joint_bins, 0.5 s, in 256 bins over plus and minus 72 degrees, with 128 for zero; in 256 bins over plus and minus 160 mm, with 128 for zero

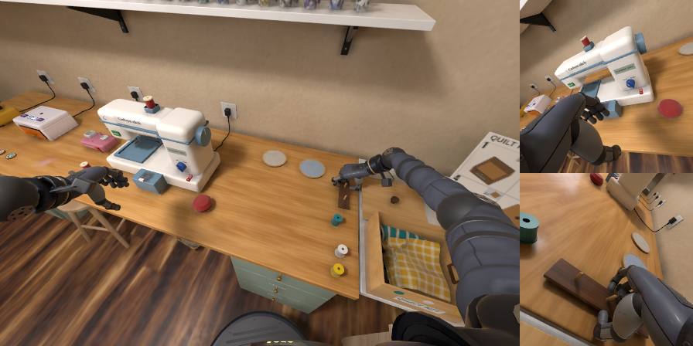R joints 53 47 -63 38 115 -65 -91, 579 -433 3, 0 0 -100, 45 89 0, 22, tips 17 21 107, 18 71 108, 6 45 63, -10 42 57, -22 41 51. L joints 33 83 -39 126 53 -51 53, 488 324 226, 13 -14 -98, -99 1 -14, 54, tips 15 -12 125, 21 -81 125, 4 -81 125, -13 -82 122, -28 -84 109. Torso joints 697. Base. Head -8 48. Camera 128 -11 657, 66 -9 -74, -14 -99 0

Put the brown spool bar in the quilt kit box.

129 133 128 136 126 127 134 18 128 128 128 128 128 128 128 128 128 128 128 128 128 128 128 128 128 128 128 128 128 128 144 128 128 128 128 128 128 128 128 128 128 128 128 128 128 128 128 128 128 128 128 128
